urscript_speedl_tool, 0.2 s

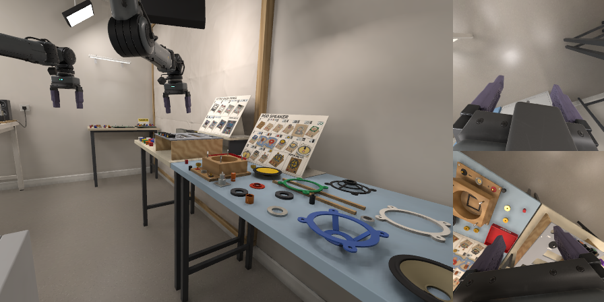R -227 -5 984, 8 99 11, -97 5 25, 94. L -713 -7 946, 0 100 0, 100 0 -1, 94. Camera 1055, 1 18 98, 100 -4 0

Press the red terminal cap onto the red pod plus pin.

speedl(in_tool([-0.049, -0.062, 0.052, 0.11, -0.40, 0.85]), a=5) # right
rq_move(109) # right
speedl(in_tool([0.000, 0.000, 0.000, 0.00, 0.00, 0.00]), a=5) # left
rq_move(0) # left
